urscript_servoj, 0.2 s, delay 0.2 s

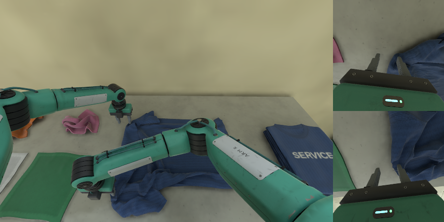R joints 64 -17 -103 87 65 -84 108, 314 245 836, 0 1 -100, 0 -100 -1, 50. L joints 82 32 -109 72 91 -66 41, 686 241 835, -1 0 -100, -1 -100 0, 50. Torso joints 697. Base. Head 0 46. Camera 137 3 1489, 69 0 -72, 0 -100 0
servoj([1.1214, -0.2988, -1.7933, 1.5199, 1.1394, -1.4688, 1.8837]) # right
rq_move(139) # right
servoj([1.4289, 0.5539, -1.9099, 1.2499, 1.5839, -1.1437, 0.7081]) # left
rq_move(139) # left
set_torso([0.697])
set_base([0.000, 0.000, 0.0000])
set_head([-0.0016, 0.7989])

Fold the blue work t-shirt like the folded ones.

servoj([1.1836, -0.2850, -1.7171, 1.5891, 1.1931, -1.5416, 1.9015]) # right
servoj([1.5101, 0.6072, -1.9101, 1.3127, 1.6193, -1.2007, 0.6997]) # left
set_torso([0.695])
set_base([0.000, 0.000, 0.0005])
